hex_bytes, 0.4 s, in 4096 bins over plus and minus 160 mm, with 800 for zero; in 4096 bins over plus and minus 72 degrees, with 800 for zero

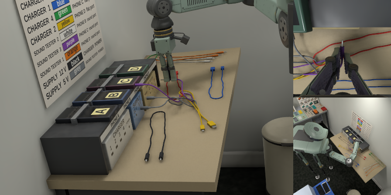R 1 493 1373, 1 100 0, 27 0 96, 7. Base. Camera 1360, -6 38 92, 99 17 0

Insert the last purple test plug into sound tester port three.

87E8068BF800800800FF0800800800
